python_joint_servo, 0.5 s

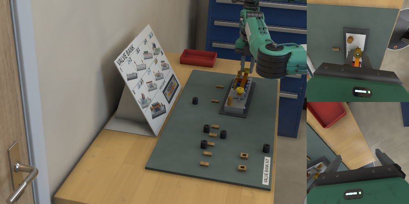R joints 93 15 -85 68 -90 96 -127, 704 -51 151, 0 0 -100, 0 -100 0, 110. L joints 86 45 -85 104 88 -93 161, 579 213 96, 0 0 -100, -98 -21 0, 25. Torso joints 563. Base. Camera -92 1880 837, 50 -74 -46, -82 -57 2
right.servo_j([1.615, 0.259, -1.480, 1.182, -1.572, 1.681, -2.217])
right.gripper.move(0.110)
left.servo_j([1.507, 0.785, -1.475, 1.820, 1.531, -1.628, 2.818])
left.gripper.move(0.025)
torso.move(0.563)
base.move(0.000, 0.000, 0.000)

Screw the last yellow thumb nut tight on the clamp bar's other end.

left.servo_j([1.524, 0.787, -1.497, 1.826, 1.535, -1.615, 1.758])
left.gripper.move(0.000)
